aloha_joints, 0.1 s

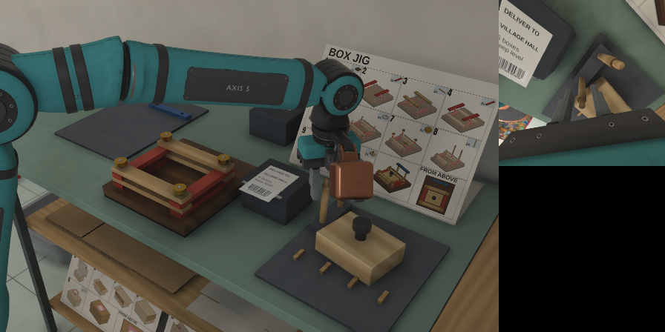R joints 42 12 91 0 77 99, 595 -475 102, 0 0 -100, 63 -77 0, 33. Base. Camera -252 -759 730, 74 40 -54, 47 -88 -1
[0.726, 0.210, 1.595, -0.002, 1.335, 1.728, 0.30, 0.000, 0.000, 0.000]

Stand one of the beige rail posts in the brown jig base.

[0.725, 0.212, 1.594, -0.002, 1.337, 1.729, 0.00, 0.000, 0.000, 0.000]
